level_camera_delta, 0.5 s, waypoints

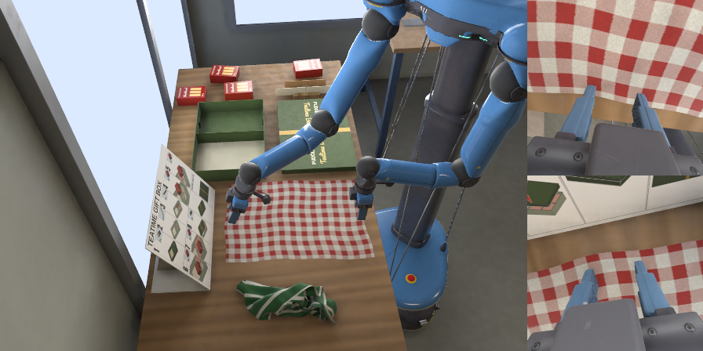R -169 1356 1030, -34 94 0, -1 0 100, 49. L 283 1359 1033, 0 100 0, -1 0 100, 49. Base. Camera 1397, -3 75 67, 100 4 0

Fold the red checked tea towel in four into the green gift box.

R501526499500500500500 L500527500500500499500 B500500500
